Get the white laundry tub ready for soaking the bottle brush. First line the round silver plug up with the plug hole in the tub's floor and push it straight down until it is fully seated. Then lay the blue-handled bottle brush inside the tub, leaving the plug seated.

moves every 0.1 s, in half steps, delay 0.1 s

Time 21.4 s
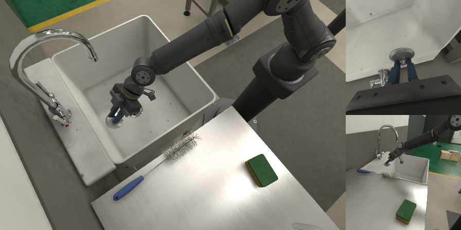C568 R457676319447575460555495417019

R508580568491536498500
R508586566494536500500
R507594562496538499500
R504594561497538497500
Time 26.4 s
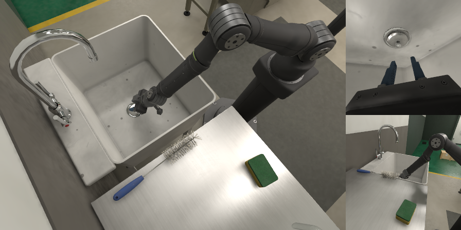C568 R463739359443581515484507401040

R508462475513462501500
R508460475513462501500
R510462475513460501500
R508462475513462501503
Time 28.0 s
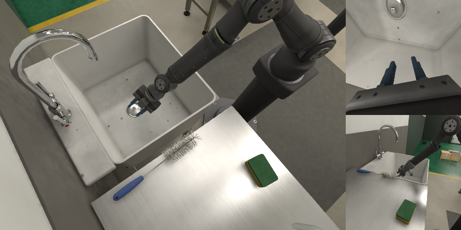C568 R470710340440578481570540441043

R510464475514464506500
R509462473516462506500
R511464472516462506500
R509462473516462506503
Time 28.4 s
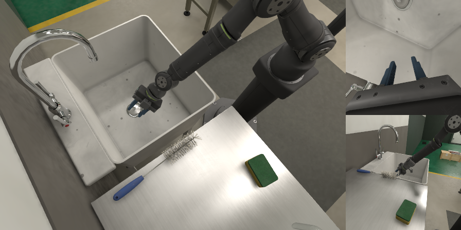C568 R472703335442578475580548464043

R509464473514462506500
R509466473514464506500
R509464471517464508500
R509466471517464508500
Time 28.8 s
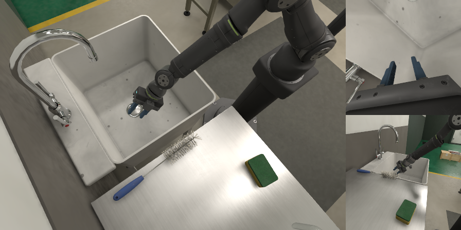C568 R474695329446578468583554492046

R509466471517464508500
R508466469517464508500
R508466467517464508500
R508468469517464510500
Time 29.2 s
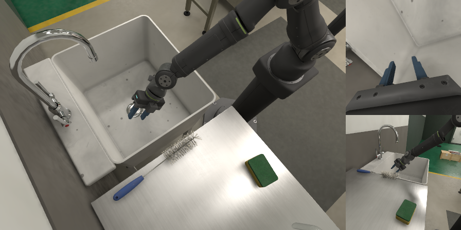C568 R476688323450579465578559521046

R508470469517464510500
R508468467517464510503
R505468465519466509500
R506468463519466509500
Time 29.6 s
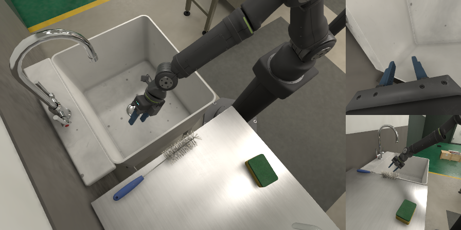C568 R477681316454580462565559547046

R506472463517466510500
R506472463517464510500
R506472461517464510500
R505470459519466509500
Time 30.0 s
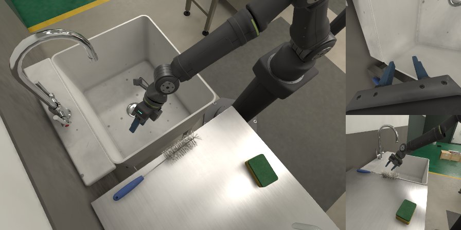C568 R479675309458582462546556569049

R504472455519466509500
R504472453517464510500
R504476453517464510500
R503474451518464512500
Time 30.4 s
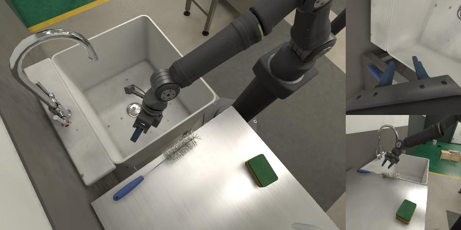C568 R480669300461584463523548585049

R503476449518466512500
R502476454515468510500
R502484468510480506500
hold
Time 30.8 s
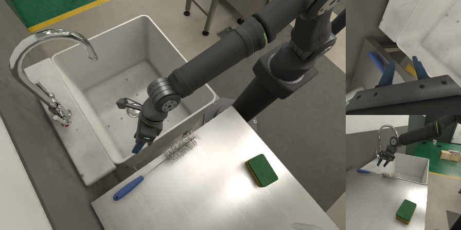C568 R481664290464586464497537593049

hold
R500500500500500500500
R499498498502496501503
R501490479507486504500
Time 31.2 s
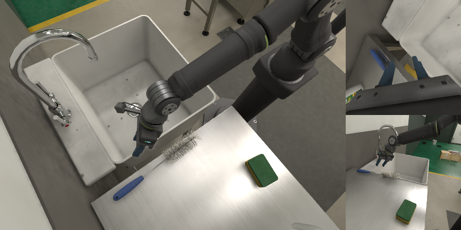C568 R481663288464586465494535593049

R502480460515474508500
R504474447519466509500
R502474448519466509500
R502474446521466509500
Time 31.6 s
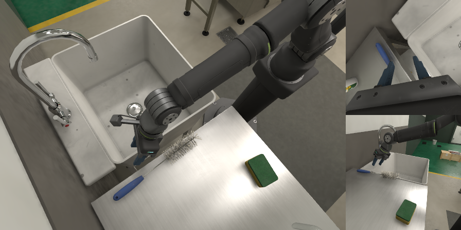C568 R481659280466588467474525593052

R503472443521466509500
R502472439521466507500
R500474440522468504500
R500478448519474503500
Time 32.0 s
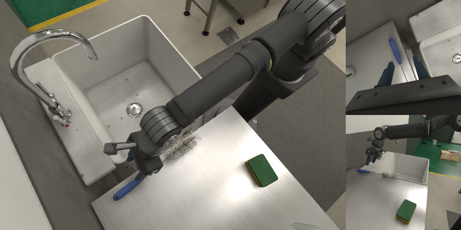C568 R482653268468591473451509587052

R500484461515480502500
R499490475509488502500
R499496490
R499498498
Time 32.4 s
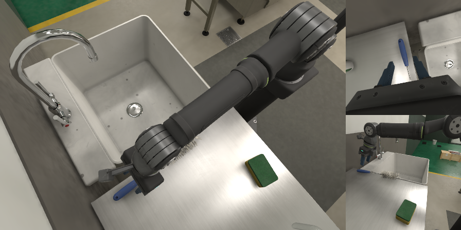C568 R482650261470593478440500580052

hold
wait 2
R493522496500500500496
R485544490500498500488
R477564485499498498500
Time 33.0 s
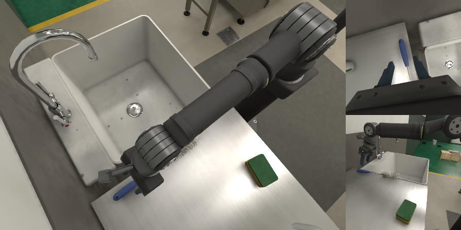C568 R481651260470593478440500580052

R477566484499498498487
R477564485
R482552486
R487538491
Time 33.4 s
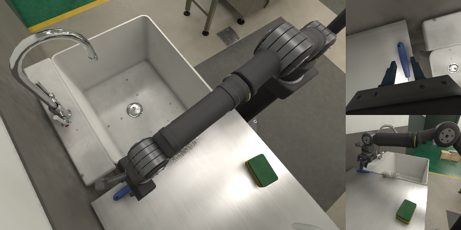C568 R477665257471593477439500579039

R490532492
R495518495
hold
hold
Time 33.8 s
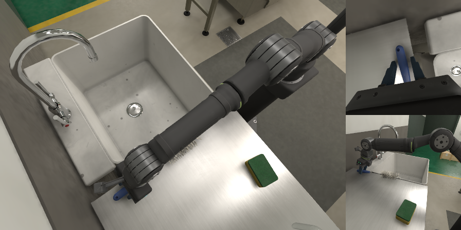C568 R474671256471593477439501580039

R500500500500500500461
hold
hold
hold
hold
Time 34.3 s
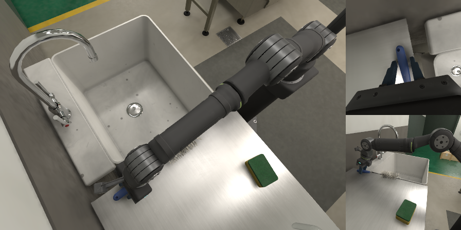C568 R474671255471593477439501580025

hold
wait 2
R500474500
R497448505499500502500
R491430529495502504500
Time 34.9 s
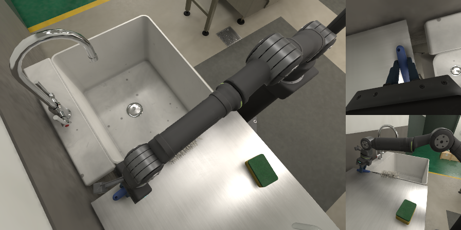C568 R474668255471593477439501580023

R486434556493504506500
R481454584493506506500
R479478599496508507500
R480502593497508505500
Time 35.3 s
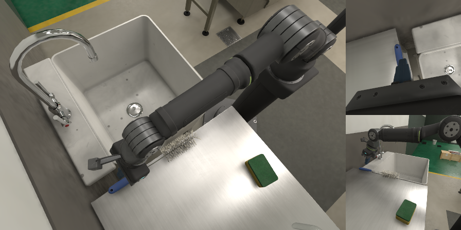C568 R471657269466590474442502581000

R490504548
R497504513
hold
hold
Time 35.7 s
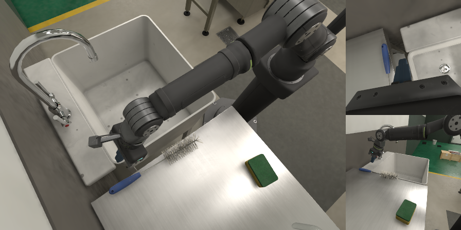C568 R469657278464589474444501583000

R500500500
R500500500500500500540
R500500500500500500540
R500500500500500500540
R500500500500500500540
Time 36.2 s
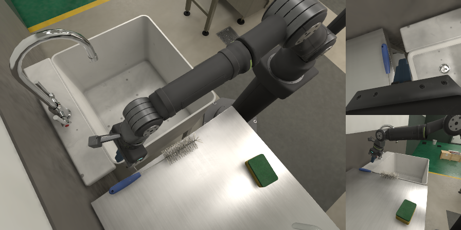C568 R469657278464590474444501583000

R500500500500500500531
hold
hold
R505502486501502498500
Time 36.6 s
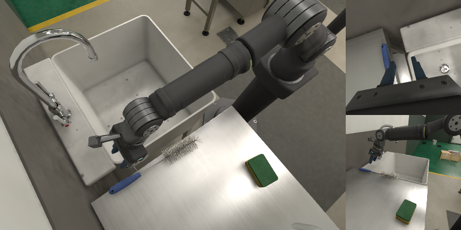C568 R469657278464590474444501583043

R513504465503504495500
R522510444504504493500
R524510435504506493500
R518522437505506495500
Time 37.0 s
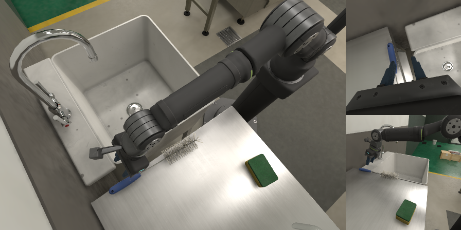C568 R472659270467591477446502584043

R508530452505506496500
R496540470
R489538484
R488536493
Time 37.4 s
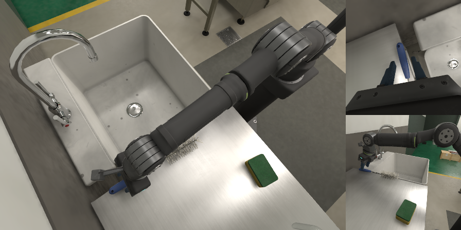C568 R473665261468593481449500586043

R488536493
R490524494
R495512497
hold
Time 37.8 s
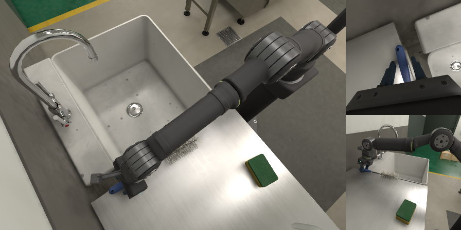C568 R471671260468593481449500586043

R500500500500500500460
R500500500500500500460
R500500500500500500460
R500500500500500500462
hold
